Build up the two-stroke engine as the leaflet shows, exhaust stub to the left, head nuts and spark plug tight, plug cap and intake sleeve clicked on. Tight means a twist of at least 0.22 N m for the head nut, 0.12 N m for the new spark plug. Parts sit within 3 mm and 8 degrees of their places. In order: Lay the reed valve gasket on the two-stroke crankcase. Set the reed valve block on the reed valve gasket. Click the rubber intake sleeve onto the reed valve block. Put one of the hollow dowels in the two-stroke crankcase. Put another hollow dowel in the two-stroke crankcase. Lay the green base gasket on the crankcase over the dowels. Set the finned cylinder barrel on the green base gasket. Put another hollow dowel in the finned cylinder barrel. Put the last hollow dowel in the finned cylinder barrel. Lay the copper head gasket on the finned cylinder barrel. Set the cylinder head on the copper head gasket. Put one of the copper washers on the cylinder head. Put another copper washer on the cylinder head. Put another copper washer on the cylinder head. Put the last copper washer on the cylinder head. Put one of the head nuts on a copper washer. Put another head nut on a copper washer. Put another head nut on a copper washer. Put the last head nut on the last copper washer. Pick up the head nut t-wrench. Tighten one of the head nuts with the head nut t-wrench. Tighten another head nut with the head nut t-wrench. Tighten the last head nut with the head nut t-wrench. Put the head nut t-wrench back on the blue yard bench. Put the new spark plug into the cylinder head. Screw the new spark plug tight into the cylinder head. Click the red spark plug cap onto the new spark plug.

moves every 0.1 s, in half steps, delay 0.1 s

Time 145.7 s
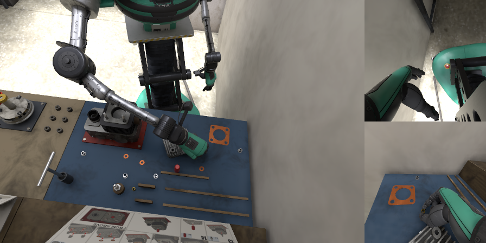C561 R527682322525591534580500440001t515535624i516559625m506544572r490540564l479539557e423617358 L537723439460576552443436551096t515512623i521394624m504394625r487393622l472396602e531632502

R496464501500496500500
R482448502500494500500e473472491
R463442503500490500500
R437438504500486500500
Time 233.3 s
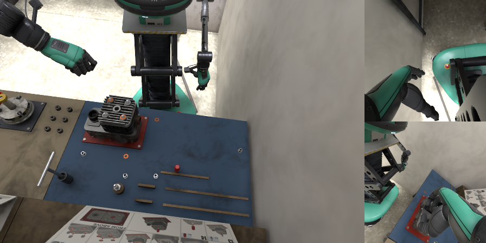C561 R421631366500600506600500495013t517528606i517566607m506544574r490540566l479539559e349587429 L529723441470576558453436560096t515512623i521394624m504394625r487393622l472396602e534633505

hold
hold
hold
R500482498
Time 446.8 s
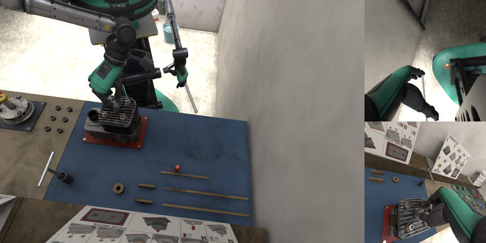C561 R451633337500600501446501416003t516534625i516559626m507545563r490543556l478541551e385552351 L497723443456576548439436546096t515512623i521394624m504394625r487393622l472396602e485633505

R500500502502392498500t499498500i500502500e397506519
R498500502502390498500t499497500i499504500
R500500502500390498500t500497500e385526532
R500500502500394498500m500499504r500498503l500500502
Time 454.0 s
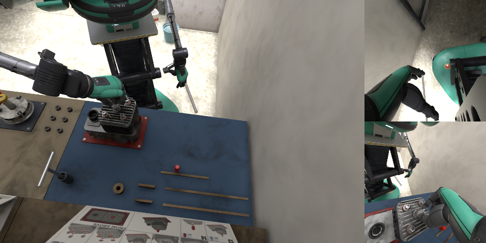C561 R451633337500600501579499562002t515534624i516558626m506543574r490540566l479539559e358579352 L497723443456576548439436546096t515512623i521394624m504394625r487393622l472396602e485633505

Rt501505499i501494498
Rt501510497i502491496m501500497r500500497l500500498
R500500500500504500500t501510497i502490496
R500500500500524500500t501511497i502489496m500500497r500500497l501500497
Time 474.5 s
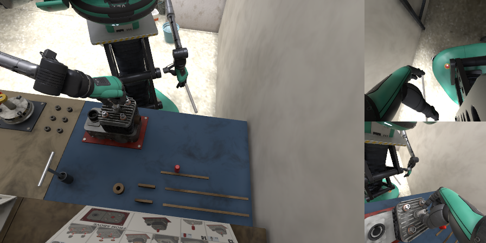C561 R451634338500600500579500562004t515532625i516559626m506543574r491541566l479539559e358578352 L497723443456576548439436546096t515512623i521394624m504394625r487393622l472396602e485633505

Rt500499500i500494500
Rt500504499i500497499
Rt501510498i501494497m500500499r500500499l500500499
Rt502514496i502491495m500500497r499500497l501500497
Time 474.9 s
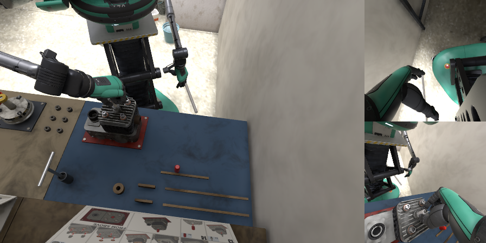C561 R451633338500600500579500561002t515532625i516555626m506543574r491541566l479539559e358578352 L497723443456576548439436546096t515512623i521394624m504394625r487393622l472396602e485633505

R498500500500504500500t501514496
R500498500500524500500m500500497r500500497
R500498502500550500500t501511497m500500497r500500497l501500498
R500498502500574500500i501490497m500500497l500500498e454482530
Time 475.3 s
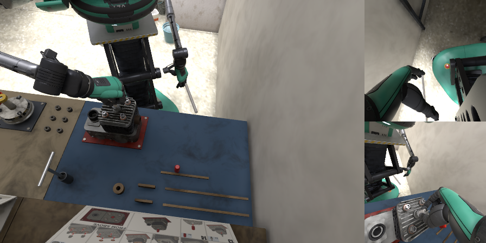C561 R451634337499600500586500551000t514534624i517556625m506543571r490541562l479539556e354578354 L497723442456576548439436546096t515512623i521394624m504394625r487393622l472396602e485633505

R500498502500590500500m500500497r500500497l500500498
R500498502500592500500t503510497m500500497l500500498
R500500500500588500500t504510497i502489496m500500497r500501497l500501498
R500500500498586500500
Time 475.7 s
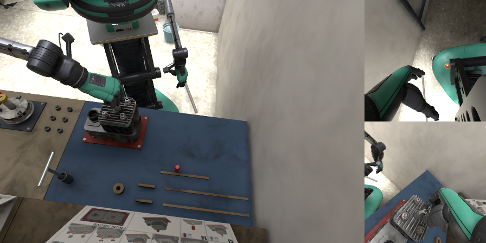C561 R451634338499600501600501491000t513535624i516556626m506544567r490540559l479539554e346573360 L497723443456576548439436546096t515512623i521394624m504394625r487393622l472396602e485633505

R498500502498584502500m500500497r500501498l500501498
R498500502500584502500
R498500500500592502500
R498500500498604502500t505508498m500501499r499501499l500501499e561476463
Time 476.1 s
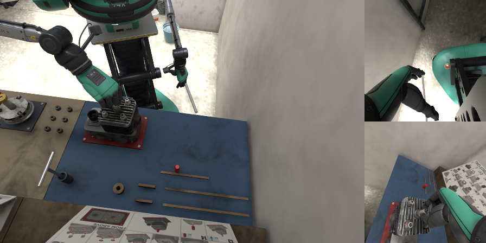C561 R451634338500600501576501435000t513536624i516557626m506544564r490541557l478541551e349571358 L497723443456576548439436546096t515512623i521394624m504394625r487393622l472396602e485633505

R498500500498610502500
R498500502498610504500e605474453
R496500501500610504500
R496500501500612504500e615490466
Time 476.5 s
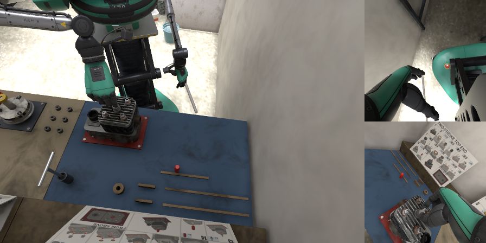C561 R451634337501600501507500400000t515536624i516557626m506545563r490542556l478542551e368566349 L497723443456576548439436546096t515512623i521394624m504394625r487393622l472396602e485633505

R498500504500612504500e614484478
R498500504499608506500e611452498
R498500504500594504500e589440511
R498498504500574504500e567454514
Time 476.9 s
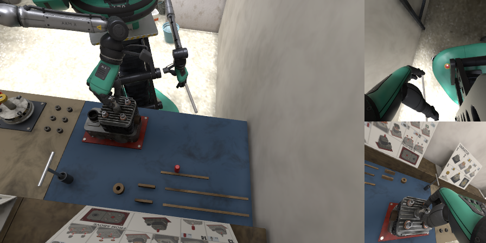C561 R451634337501600500434500425001t516535624i517557626m506545563r490542556l478542551e389558348 L497723442456576548439436546096t515512623i521394624m504394625r487393622l472396602e485633505

R498498504502544502500e537472511
Rt500509497r500501500
hold
R500500504500500500500
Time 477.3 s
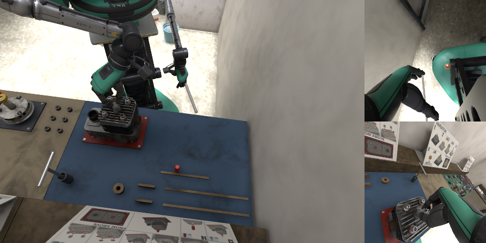C561 R451634337500600500416500445001t517535624i517557626m506545563r490543556l478542551e394555350 L497723442456576548439436546096t515512623i521394624m504394625r487393622l472396602e485633505

hold
hold
R498498504502476500500t500508498i501490497
R498498504504450500500t500504499i501495499
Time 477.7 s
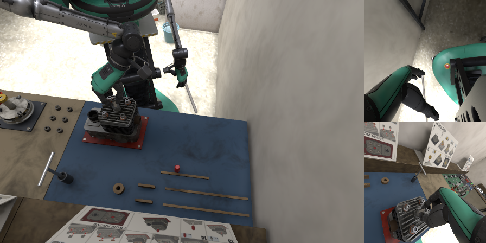C561 R451634337500600500417500445001t516535624i517557626m506545563r490543556l478542551e393555350 L497723442456576548439436546096t515512623i521394624m504394625r487393622l472396602e485633505

R498498504502424500500t500499500i501500500e453486508
R498498502502404500500i500501500
R500498502500396500500t499498500i500501499e416492514
R502498502500394498500t499498500i499502499
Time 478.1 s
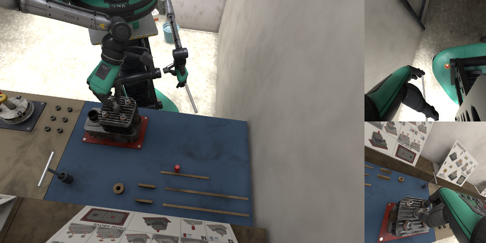C561 R450634337499600501460501408003t517534624i517559626m506545563r490543556l478542551e381552352 L497723443456576548439436546096t515512623i521394624m504394625r487393622l472396602e485633505

R502498502500392498500t499496500i499503500e394510525
R502500500500392498500t500498500i500503500
R502498500500394498500i500502500
R500498500500396498500m500500502r500499501l500499501e409534535
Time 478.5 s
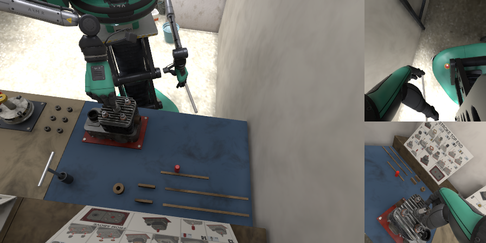C561 R451634338499600501535502406008t516531624i516562626m506545563r490543556l478542551e359557357 L497723443456576548439436546096t515512623i521394624m504394625r487393622l472396602e485633505

R500498500500404496500t499500500i499501500m500499505r500500503
R500498500500412496500m500499504r500499504l500499504
R502498498500418498500m500499507r500497504l501498505
R502498496499422496500t499500500r500498506l501499506e482540500
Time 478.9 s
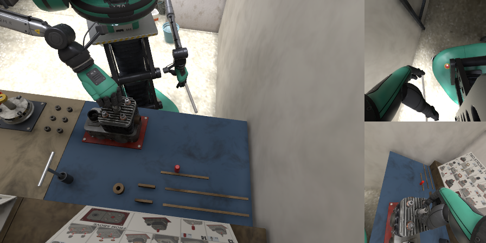C561 R451634338499600502586502449008t516530624i515564626m506544567r490542559l478540553e349562361 L497723443456576548439436546096t515512623i521394624m504394625r487393622l472396602e485633505

R502498496499424496500m500500505l501500503e487560490
R498498498500428498500l500500503e494562485
R498500500500436498500i500498500m500500502r500500502l501500502
R500498500500456496500t500505500i501494500
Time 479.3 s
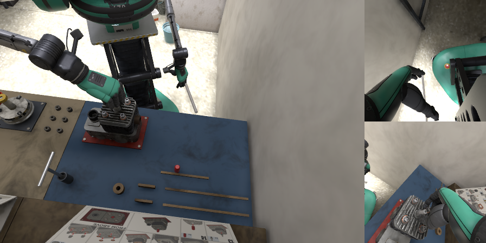C561 R451633338499600501600501500008t515530624i515564626m507543573r490540565l478539558e348573359 L497723443456576548439436546096t515512623i521394624m504394625r487393622l472396602e485633505

R502500500500480498500i501494500
Rt500505500i501493500
Rt500500499i500494500
Rt500500499i501493499
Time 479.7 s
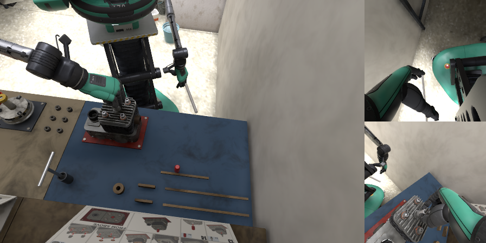C561 R451633338500600501599500514002t515533625i516557626m507543574r490540566l479539559e349574358 L497723443456576548439436546096t515512623i521394624m504394625r487393622l472396602e485633505

Rt500506499i500495498
Rt501511497i502492496m500500498r500500498l500500498
Rt501514497i502490496m500500497r500500497
R498500500500516500500m500500497l501500497
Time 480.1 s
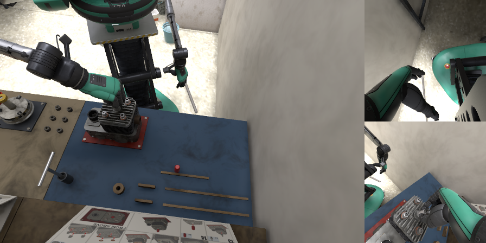C561 R451633338500600501599500513001t515534624i517556626m507543573r490540565l479539558e349574358 L497723443456576548439436546096t515512623i521394624m504394625r487393622l472396602e485633505

R500500500500540502500t500511497m500500497r500500497
R500500500500562502500m500500497r500500497l501500498
R500500500500574502500t501510497m500500497l500500498
R498500500500580500500t503510497i501489496m500500497r500500497l500500498
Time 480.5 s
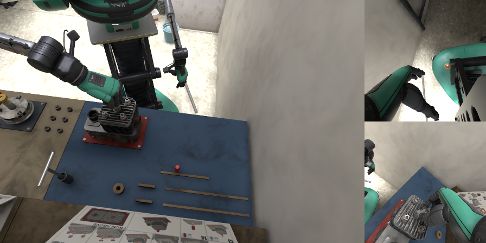C561 R451633338499600501598501481000t513535624i517556626m507543569r490540561l479539556e347571360 L497723443456576548439436546096t515512623i521394624m504394625r487393622l472396602e485633505

R498500500500586500500e507502495
R498500500500592502500m500500497r500501497l500501498
R496500500498600502500
R496500500498610504500
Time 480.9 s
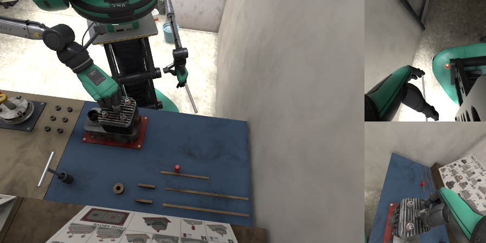C561 R451633338500600501567501426000t513536624i517557626m507543566r490540558l479540553e351570357 L497723443456576548439436546096t515512623i521394624m504394625r487393622l472396602e485633505

R496502500500618504500t504508498m500501498r500501499l500501498e607478449
R496500501500622504500
R496500501500624504500e624486463 Le500500500
R496502503500622504500m500501499r500501499l500501499e624474479
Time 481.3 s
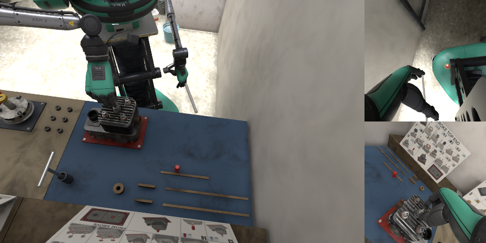C561 R451633337501600501488501401000t516536624i517557626m507544563r490541557l478541551e374566348 L498723443456576548439436546096t515512623i521394624m504394625r487393622l472396602e485633505

R495500505500616504500e615440502
R495500505500596504500e591440513
R497500506500570502500t500510497r499501499e563460514
R498500504502536502500
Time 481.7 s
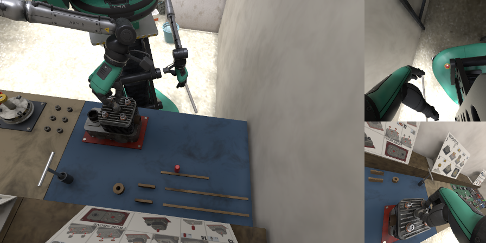C561 R451634337500600500422500437001t517535625i517556626m507545563r490542556l478542550e393556349 L498723442456576548439436546096t515512623i521394624m504394625r487393622l472396602e485633505

R498500504502512500500
hold
R497500506
hold
